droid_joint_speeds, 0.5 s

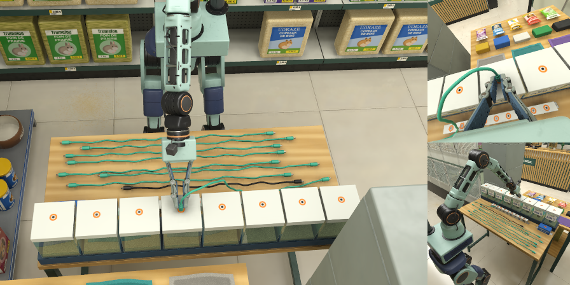R joints 7 36 3 96 38 4 -43, 748 -48 1013, 71 0 -71, 0 -100 0, 12. Torso joints 374. Camera 1407 -89 2280, -56 10 -82, 9 99 6

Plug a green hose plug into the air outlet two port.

[-0.01, 0.00, -0.01, -0.01, 0.00, 0.01, 0.00, 0.83, 0.000]
